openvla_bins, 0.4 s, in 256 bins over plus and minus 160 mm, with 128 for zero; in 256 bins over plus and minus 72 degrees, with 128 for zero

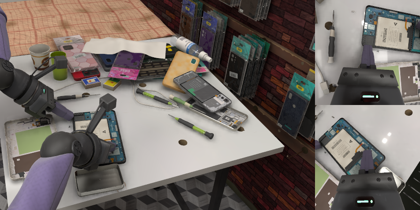R -102 88 772, 33 7 94, 89 32 -33, 0. L -213 23 858, 65 49 58, 26 58 -77, 0. Camera 551, 7 -81 -59

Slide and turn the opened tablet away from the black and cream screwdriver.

127 127 128 128 128 128 0 135 126 132 128 129 128 0
